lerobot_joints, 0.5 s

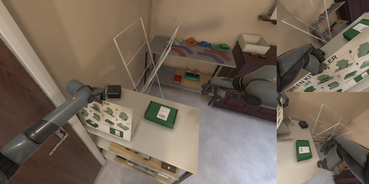R joints 105 109 -125 129 75 -26 23, 521 -335 1245, 6 2 -100, 92 39 6, 31, tips 17 23 123, 26 70 125, 6 71 125, -15 71 121. L joints 23 45 -32 97 42 -57 14, 623 229 1087, -2 0 -100, -92 38 1, 0, tips 17 -39 122, 24 -53 124, 6 -52 124, -13 -53 120. Torso joints 920. Base. Head 0 46. Camera 132 0 1676, 70 0 -72, 0 -100 0
{"right_j1.pos": 105.1, "right_j2.pos": 109.4, "right_j3.pos": -125.0, "right_j4.pos": 129.0, "right_j5.pos": 74.7, "right_j6.pos": -25.8, "right_j7.pos": 23.3, "right_grip.pos": 32, "right_thumb_x.pos": 16.9, "right_thumb_y.pos": 22.9, "right_thumb_z.pos": 123.4, "right_index_x.pos": 25.6, "right_index_y.pos": 70.4, "right_index_z.pos": 125.0, "right_middle_x.pos": 5.6, "right_middle_y.pos": 70.8, "right_middle_z.pos": 125.1, "right_ring_x.pos": -14.7, "right_ring_y.pos": 71.2, "right_ring_z.pos": 121.1, "left_j1.pos": 23.1, "left_j2.pos": 44.7, "left_j3.pos": -31.7, "left_j4.pos": 97.0, "left_j5.pos": 42.4, "left_j6.pos": -57.2, "left_j7.pos": 13.7, "left_grip.pos": 0, "left_thumb_x.pos": 17.0, "left_thumb_y.pos": -39.2, "left_thumb_z.pos": 122.5, "left_index_x.pos": 24.0, "left_index_y.pos": -52.5, "left_index_z.pos": 124.1, "left_middle_x.pos": 5.6, "left_middle_y.pos": -52.5, "left_middle_z.pos": 124.3, "left_ring_x.pos": -13.2, "left_ring_y.pos": -53.3, "left_ring_z.pos": 119.6, "t1.pos": 919.7, "forward.pos": 0.0, "left.pos": 0.0, "turn_left.pos": 0.0, "pan.pos": 0.1, "tilt.pos": 45.8}

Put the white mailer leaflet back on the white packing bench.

{"right_j1.pos": 105.1, "right_j2.pos": 109.4, "right_j3.pos": -125.0, "right_j4.pos": 129.0, "right_j5.pos": 74.8, "right_j6.pos": -25.7, "right_j7.pos": 23.2, "right_grip.pos": 33, "right_thumb_x.pos": 17.2, "right_thumb_y.pos": 22.8, "right_thumb_z.pos": 123.5, "right_index_x.pos": 25.7, "right_index_y.pos": 70.4, "right_index_z.pos": 125.0, "right_middle_x.pos": 5.6, "right_middle_y.pos": 70.8, "right_middle_z.pos": 125.0, "right_ring_x.pos": -15.2, "right_ring_y.pos": 71.2, "right_ring_z.pos": 121.1, "left_j1.pos": 38.7, "left_j2.pos": 35.5, "left_j3.pos": -38.1, "left_j4.pos": 75.4, "left_j5.pos": 46.8, "left_j6.pos": -62.4, "left_j7.pos": 9.2, "left_grip.pos": 0, "left_thumb_x.pos": 21.6, "left_thumb_y.pos": -66.1, "left_thumb_z.pos": 109.5, "left_index_x.pos": 22.0, "left_index_y.pos": -32.2, "left_index_z.pos": 113.4, "left_middle_x.pos": 5.6, "left_middle_y.pos": -44.4, "left_middle_z.pos": 120.1, "left_ring_x.pos": -13.2, "left_ring_y.pos": -51.3, "left_ring_z.pos": 118.9, "t1.pos": 919.7, "forward.pos": 0.1, "left.pos": 0.0, "turn_left.pos": 0.0, "pan.pos": 0.1, "tilt.pos": 45.8}
